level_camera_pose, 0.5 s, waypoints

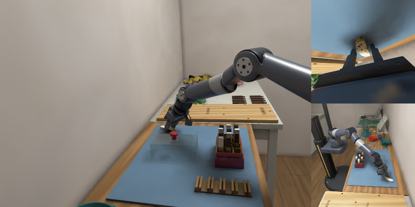R 32 437 1093, -39 82 43, -73 1 -68, 43. Base. Camera 463, -2 27 96, 100 8 0
R508609523461582543427501432043 B500500500

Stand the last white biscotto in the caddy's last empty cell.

R508609523462582543426501432026
